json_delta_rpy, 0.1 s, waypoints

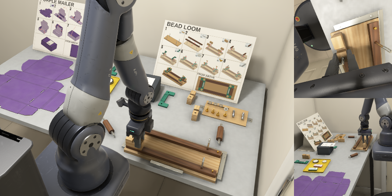R 266 -86 62, -1 0 -100, 100 -1 -1, 22. Base. Camera -317 -341 789, 72 28 -64, 38 -92 2

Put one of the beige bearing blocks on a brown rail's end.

{"arm": {"position": {"x": 0.0, "y": 0.2, "z": -2.7}, "rotation": {"roll": 0.0, "pitch": 0.1, "yaw": 0.1}, "grip": 0.00}, "base": {"forward": 0.6, "left": 0.4, "turn_left": 0.0}}
